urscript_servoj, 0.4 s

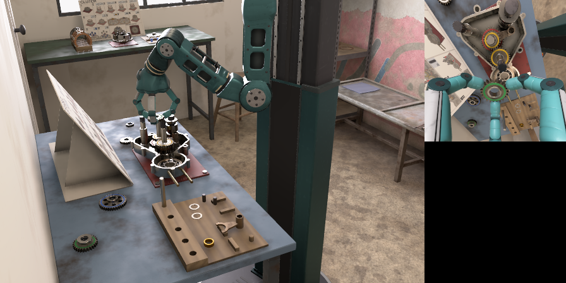R joints 44 -7 137 -19 -94 -158, 257 -218 963, 0 0 -100, -28 96 0, 43, tips 0 -31 137, 25 14 136, -26 15 136. Torso joints 761. Base. Camera 933 766 1451, -61 -67 -43, -73 68 -3
servoj([0.7650, -0.1173, 2.3854, -0.3237, -1.6357, -2.7491])
rq_move(181)
set_thumb([0.000, -0.031, 0.137])
set_index([0.025, 0.014, 0.136])
set_middle([-0.026, 0.015, 0.136])
set_torso([0.761])
set_base([0.000, 0.000, 0.0000])

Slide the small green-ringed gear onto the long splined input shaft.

servoj([0.9242, -0.1468, 2.4039, -0.2400, -1.5928, -2.8562])
rq_move(206)
set_thumb([0.000, -0.023, 0.133])
set_index([0.017, 0.007, 0.132])
set_middle([-0.017, 0.007, 0.130])
set_base([0.000, 0.000, 0.0004])
